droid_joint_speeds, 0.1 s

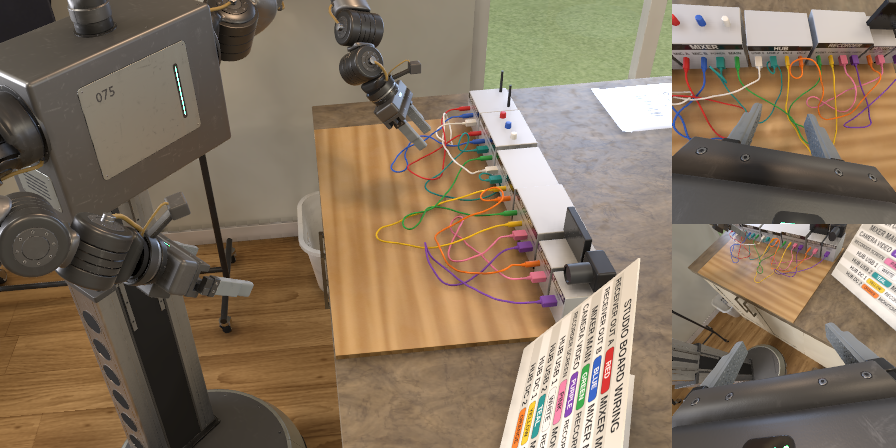R joints -49 131 42 129 -13 18 88, 433 -142 358, 4 75 -66, 100 -6 0, 110. L joints 66 108 -101 139 -25 -46 -60, 316 557 185, 57 28 -77, 44 -90 0, 60. Torso joints 915. Base. Camera 1078 -602 1028, -52 59 -62, 77 63 -6

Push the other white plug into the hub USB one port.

done
